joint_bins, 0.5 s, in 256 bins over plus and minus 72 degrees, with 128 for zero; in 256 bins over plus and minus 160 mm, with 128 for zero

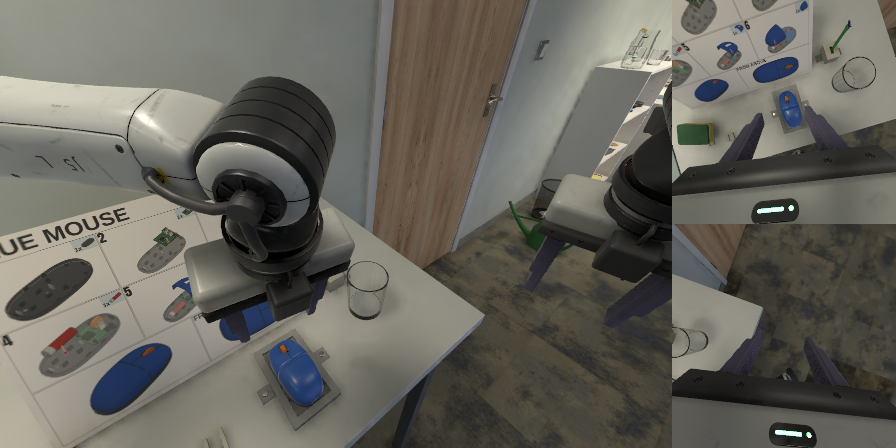R joints 115 59 -93 126 -88 103 103, 406 -286 1047, 25 -22 -94, -63 -77 1, 74. L joints 110 23 -89 121 -85 100 126, 378 84 1028, 29 16 -94, 49 -87 0, 74. Torso joints 347. Base. Camera 157 3 1332, 81 3 -59, 3 -100 0

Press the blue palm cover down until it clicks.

done
